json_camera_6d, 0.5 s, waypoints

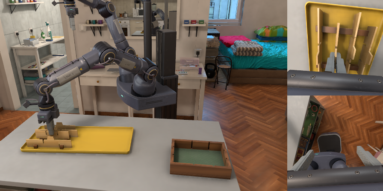R -446 -430 1489, 2 92 39, -36 -35 86, 110. L -427 168 1103, 2 92 38, 5 -39 92, 3. Base. Camera 634, -2 -92 -38
{"right": {"position": [-0.446, -0.430, 1.489], "rotation": [-0.934, 0.153, -0.323, -0.357, -0.355, 0.864], "gripper": 0.110}, "left": {"position": [-0.427, 0.168, 1.103], "rotation": [-0.998, -0.002, 0.057, 0.053, -0.385, 0.921], "gripper": 0.003}, "base": [0.000, 0.000, 0.000]}

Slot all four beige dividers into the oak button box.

{"right": {"position": [-0.446, -0.430, 1.490], "rotation": [-0.934, 0.152, -0.323, -0.357, -0.354, 0.864], "gripper": 0.110}, "left": {"position": [-0.360, 0.110, 1.063], "rotation": [-0.998, 0.038, -0.040, -0.052, -0.380, 0.923], "gripper": 0.000}, "base": [0.000, 0.000, 0.000]}
